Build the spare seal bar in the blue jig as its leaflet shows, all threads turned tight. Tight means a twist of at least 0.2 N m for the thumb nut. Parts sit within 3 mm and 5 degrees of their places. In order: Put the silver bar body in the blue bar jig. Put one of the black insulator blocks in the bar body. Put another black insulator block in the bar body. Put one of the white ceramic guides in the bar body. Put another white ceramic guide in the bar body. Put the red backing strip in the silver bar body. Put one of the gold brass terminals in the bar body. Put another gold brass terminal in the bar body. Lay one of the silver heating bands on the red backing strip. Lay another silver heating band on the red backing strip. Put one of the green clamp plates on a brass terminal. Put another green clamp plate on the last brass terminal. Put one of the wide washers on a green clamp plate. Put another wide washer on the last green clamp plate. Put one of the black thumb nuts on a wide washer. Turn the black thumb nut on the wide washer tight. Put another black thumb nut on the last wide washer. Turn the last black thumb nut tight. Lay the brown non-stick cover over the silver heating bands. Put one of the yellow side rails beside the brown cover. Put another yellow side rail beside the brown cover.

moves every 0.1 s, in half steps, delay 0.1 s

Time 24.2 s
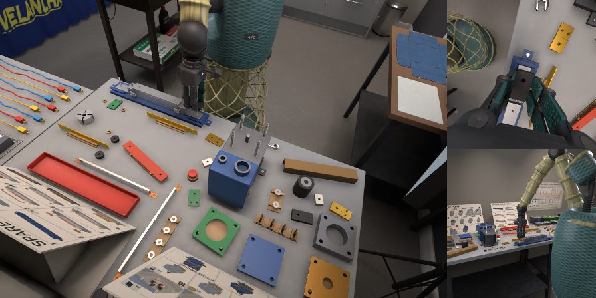C552 R485650419500600500460500408031e488493486

R500510500
R500510500
R502510500
R502510500
R500510500
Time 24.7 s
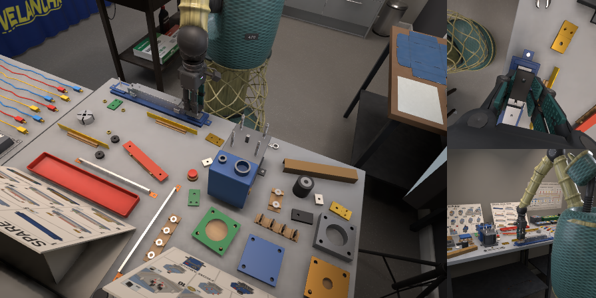C552 R485653419500600500460500408031e488494484

R500510500
R500510502
R500510502
R500510500
R500510500
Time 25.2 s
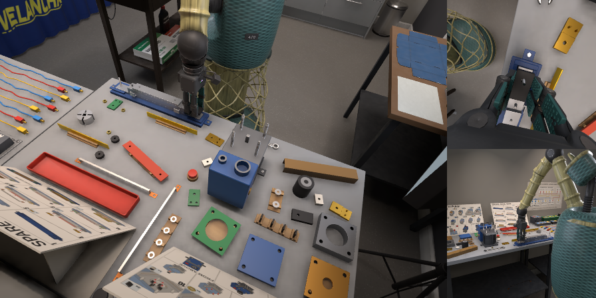C552 R484656419500600500460500408031e488495481

R502512500
R502512500
R500510500
R498510500
R500508502
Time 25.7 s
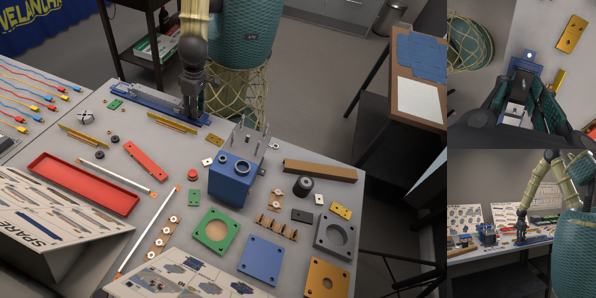C552 R484659419500600500460500408031e488497478

R500504502
hold
hold
R500500500500500500512
hold
hold
